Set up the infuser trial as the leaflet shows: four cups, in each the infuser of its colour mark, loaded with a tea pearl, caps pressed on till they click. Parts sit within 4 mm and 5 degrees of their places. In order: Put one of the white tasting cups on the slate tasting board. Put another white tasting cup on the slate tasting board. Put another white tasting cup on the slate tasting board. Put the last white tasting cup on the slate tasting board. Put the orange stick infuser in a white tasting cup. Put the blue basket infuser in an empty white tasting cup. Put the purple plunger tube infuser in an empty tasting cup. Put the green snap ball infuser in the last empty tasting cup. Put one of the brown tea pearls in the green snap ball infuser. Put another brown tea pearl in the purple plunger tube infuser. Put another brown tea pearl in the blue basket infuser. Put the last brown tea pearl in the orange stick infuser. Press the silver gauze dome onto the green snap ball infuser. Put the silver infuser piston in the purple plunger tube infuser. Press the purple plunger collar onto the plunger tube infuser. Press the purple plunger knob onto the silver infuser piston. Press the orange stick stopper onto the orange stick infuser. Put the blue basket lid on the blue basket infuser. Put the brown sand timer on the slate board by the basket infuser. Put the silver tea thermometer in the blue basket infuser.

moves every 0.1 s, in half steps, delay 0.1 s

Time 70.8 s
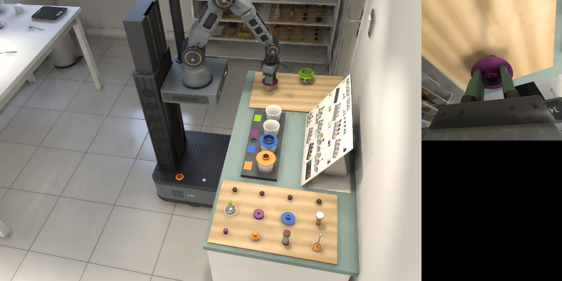C547 R556801626500600500455500411032e504684627

hold
R500500500500500500493
R500500500500500500504
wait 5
R500476496
R499450488500502500500
R497434468
R496434446500504500500
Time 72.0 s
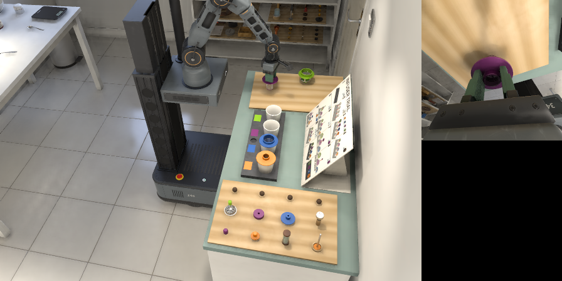C547 R556797625500600500455500411032e500682627

R495444425499506502500
R491460413499506502500
R493474404500506500500
R493480400498508499500
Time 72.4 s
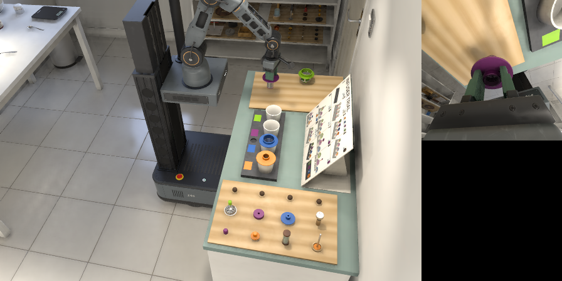C547 R554783610500600501452500412032e492678622

R493484400497508501500
R490488401499506502500
R491488399500506500500
R491488399498506499500
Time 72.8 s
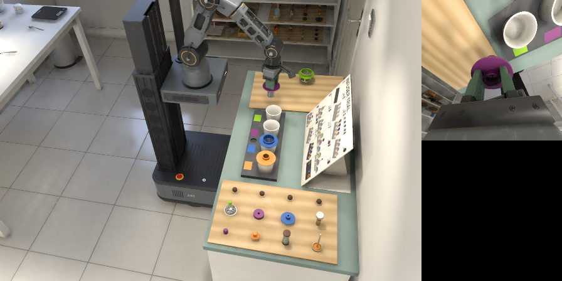C547 R553779588500600501447501415032e491679616

R491486399497508501500
R493488400497508501500
R493490400500506500500
R492494402500506500500
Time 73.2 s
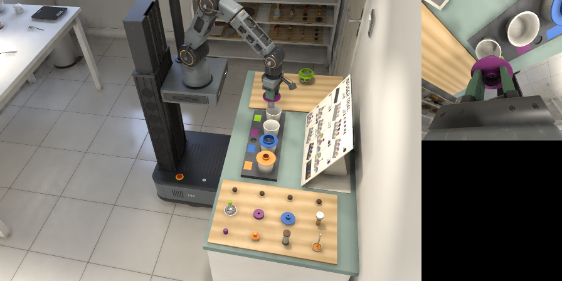C547 R551776566500600500443500418032e493682608

R491512413
R494536427
R498556457
R500566487
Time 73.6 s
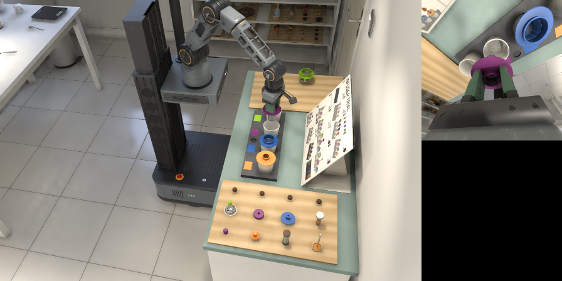C547 R549779547500600501440501420032e496687597

R500560500
R500548500
R500526500
R499508502
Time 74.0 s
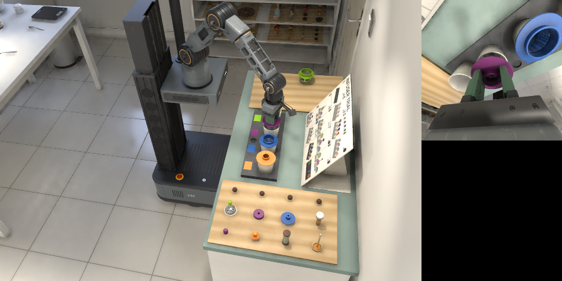C547 R549792545500600500440500420032e501692593

hold
hold
hold
R502510501
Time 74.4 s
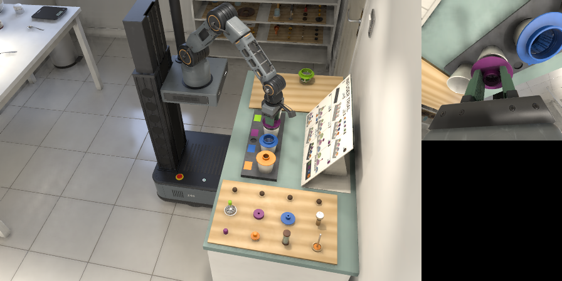C547 R549793545500600500440500420032e501692593

R503520499
R501522498
R500518500
hold
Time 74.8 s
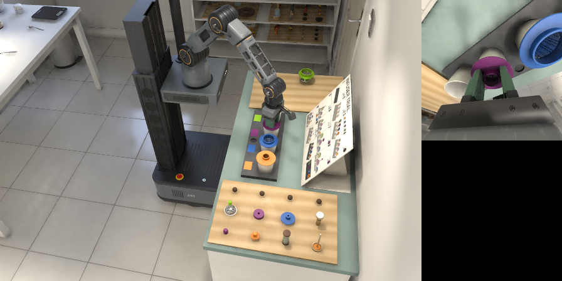C547 R549797545500600500440500420032e502694591

R500502500
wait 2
R500502500500500500514
R500502500500500500509
hold
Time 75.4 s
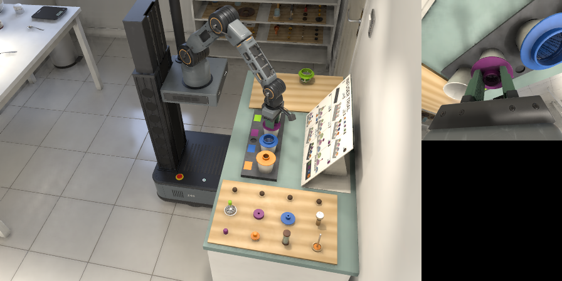C547 R549797545500600500440500420032e503694591

R500500500
R501482503
R503452503
R513442524500500500530
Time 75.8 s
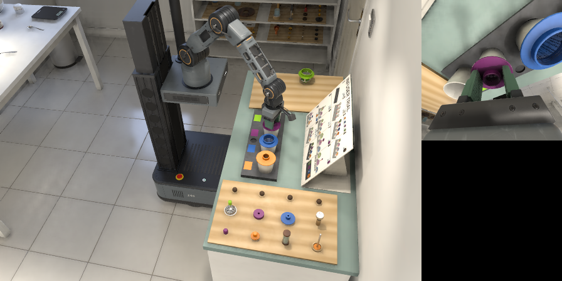C547 R549796545500600500440500420041e502693591

R533456557500498500500
R550478584500494500500
R554494593500492500500
R554502593500490500500
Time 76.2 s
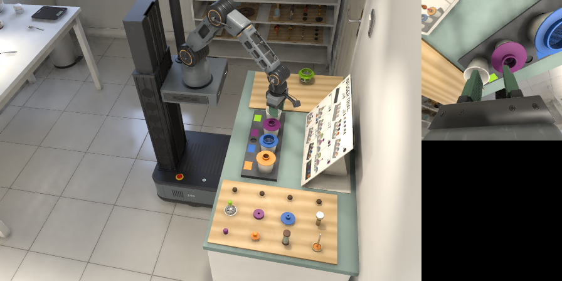C547 R556787556500600500442500419041e501689599

R554506593500488500500
R556506594500488500500
R556506594502488501500
R556506594503488499500
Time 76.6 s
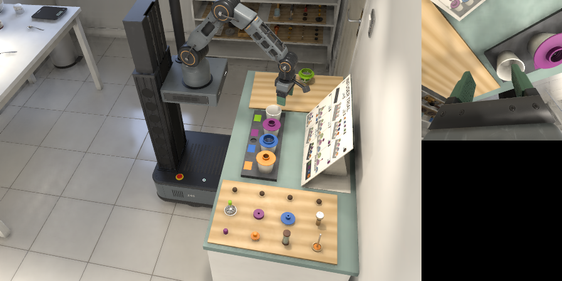C547 R566787574500600499448499415071e506689608

R554508593501488498500
R554506593500488500500
R554506593500488500500
R556506594501488498500
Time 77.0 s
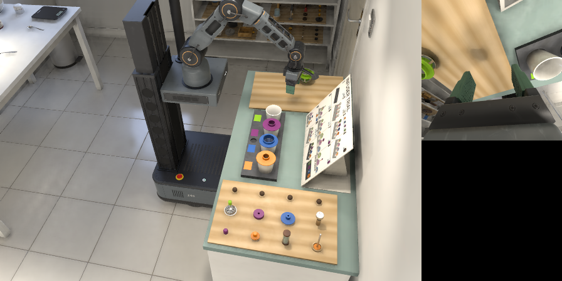C547 R580789598499600500457499410071e513691616

R554506593503488499500
R554506593502488501500
R554506593500488500500
R553510590501490498500
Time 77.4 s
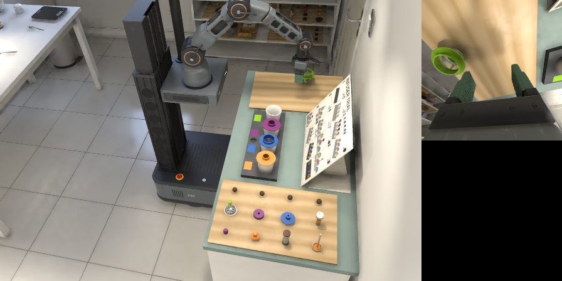C547 R592790618499600500465500406071e520697624

R550514582501494498500
R539524564501496498500
R523536541
R512534521
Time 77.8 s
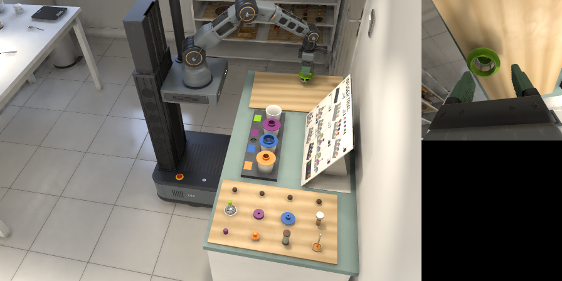C547 R602794636500600500471500404071e527705632

R506518507
hold
hold
hold
